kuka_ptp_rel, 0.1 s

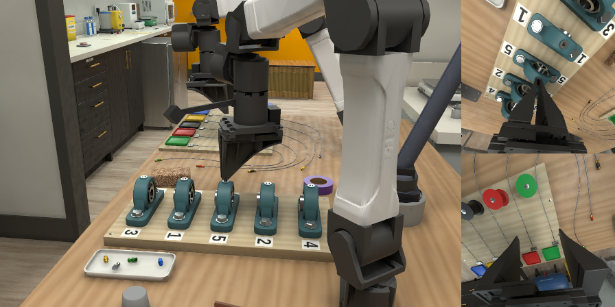R joints 1 28 72 84 90 1, 397 -294 107, -6 1 -100, 0 100 1, 75. L joints 46 4 105 71 90 -107, 301 114 92, 0 0 -100, 45 -89 0, 6. Camera 117 795 386, 23 -91 -34, -97 -25 0

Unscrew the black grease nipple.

L: PTP_REL {A1 0.00, A2 0.00, A3 0.00, A4 0.06, A5 0.03, A6 -0.43}
L: GRIP(0.0)
